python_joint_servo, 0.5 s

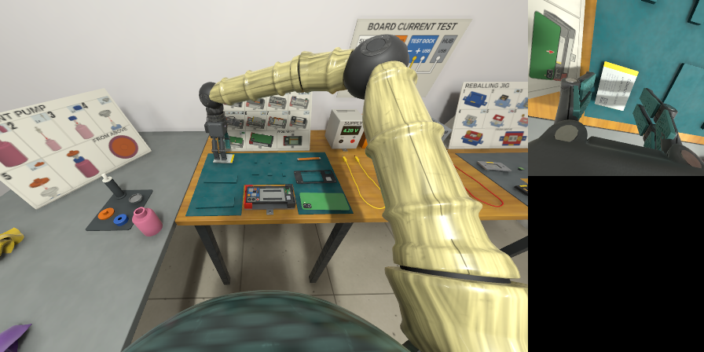R joints 117 7 62 82 -59 -73 -21, 779 143 874, -1 0 -100, -99 10 1, 74. Torso joints 466. Head -3 43. Camera 133 -4 1320, 73 -4 -68, -5 -100 0
arm.servo_j([2.037, 0.128, 1.085, 1.428, -1.022, -1.270, -0.369])
arm.gripper.move(0.074)
torso.move(0.466)
head.move(-0.052, 0.750)

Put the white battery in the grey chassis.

arm.servo_j([2.036, 0.128, 1.081, 1.432, -1.029, -1.259, -0.366])
